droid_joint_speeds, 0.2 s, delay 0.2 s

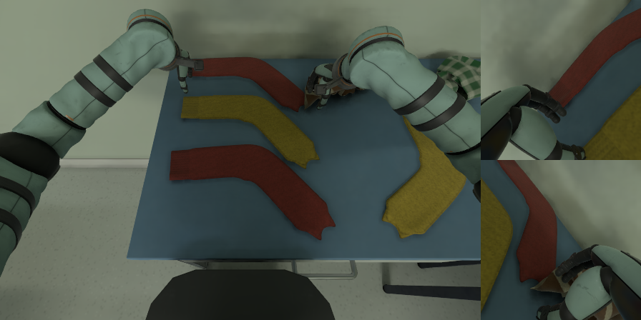R joints 57 50 -33 105 73 -97 70, 590 -190 860, 0 0 -100, 99 16 0, 45, tips 13 11 104, 18 68 106, 3 69 105. L joints 67 37 -38 86 64 -97 75, 656 143 853, 0 0 -100, -100 1 0, 44, tips 13 -11 105, 18 -68 105, 4 -68 105. Torso joints 170. Base. Head 0 48. Camera 184 -1 1266, 49 0 -87, 0 -100 0

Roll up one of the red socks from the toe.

[0.16, -0.25, -0.10, -0.37, -0.16, 0.17, -0.23, 0.44, 0.000, 0.000, 0.000, 0.000, 0.000, 0.000, 0.000, 0.000, 0.000, 0.31, -0.28, -0.04, -0.89, -0.16, 0.49, -0.51, 0.44, 0.000, 0.000, 0.000, 0.000, 0.000, 0.000, 0.000, 0.000, 0.000, 0.000, 0.000, 0.000, 0.00, 0.00, 0.00]
